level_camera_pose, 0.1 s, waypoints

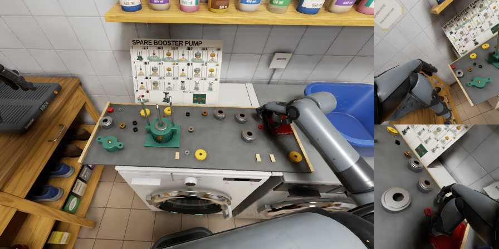R 342 540 441, 0 100 0, -38 0 93, 19, tips 18 22 108, 26 71 109, 6 44 75, -13 40 67. L -433 276 293, 0 100 0, 4 0 -100, 96, tips 17 13 122, 29 -106 123, 6 -107 125, -18 -107 121. Base. Head -12 52. Camera 586, 0 78 62, 100 0 0
R585635360500600500462500593019t500500500i500500500m500500500r500500500 L392569323500600500504500400096t500500500i500500500m500500500r500500500 B500500500 E500500

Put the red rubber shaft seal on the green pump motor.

R584639360500600500462500593019t500499500m500500499 L392569323500600500503500400096 E497499
